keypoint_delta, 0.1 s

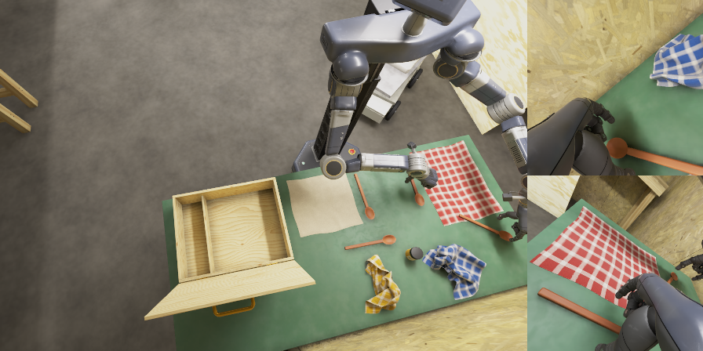R 673 1160 462, 0 100 0, 100 0 3, 50, tips 15 3 124, 15 92 126, 6 43 74, -10 40 66, -21 39 60. L 970 1135 245, 1 100 -5, -18 5 98, 50, tips 15 -3 124, 15 -92 126, 6 -44 74, -10 -40 66, -22 -39 60. Base. Camera 2060, 0 92 39, 100 0 0

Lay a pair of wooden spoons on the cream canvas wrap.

R499502500511499501489499500t500508491i500488486m500500500r500500500l500500500 L497504500507499493495501512t500492490i501511486m500500500r500500500l500500501 B500500500
